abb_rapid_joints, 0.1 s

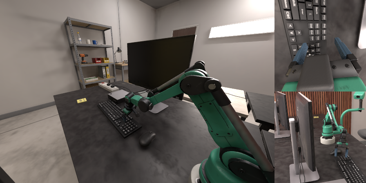R joints -3 40 130 -15 70 -2, 446 -25 65, 36 -23 -91, 8 -96 28, 76. Camera 66 275 424, 66 -65 -38, -70 -72 0
MoveAbsJ [-2.5,40.4,130.2,-15.3,69.8,-2.0], vmax, fine, tool0;
g_MoveTo 76.0;

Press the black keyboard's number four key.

MoveAbsJ [-2.6,43.3,133.7,-15.4,69.9,-1.9], vmax, fine, tool0;
